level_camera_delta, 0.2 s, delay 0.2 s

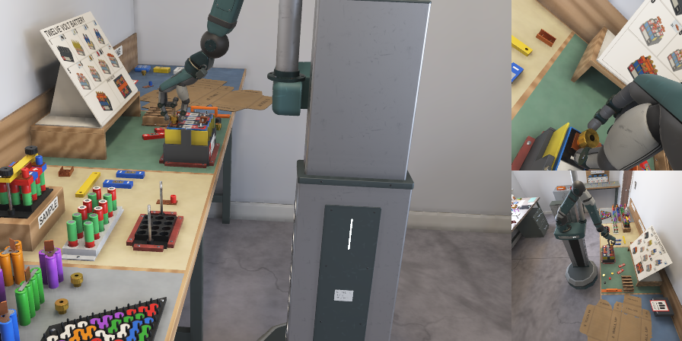R -211 478 1571, 0 100 1, -97 0 24, 14, tips 14 26 125, 17 66 126, 7 44 73. Base. Camera 1431, 1 37 93, 100 -4 0

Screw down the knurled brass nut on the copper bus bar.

R500500500500500500486t490512499i510489499m500500499 B500500500
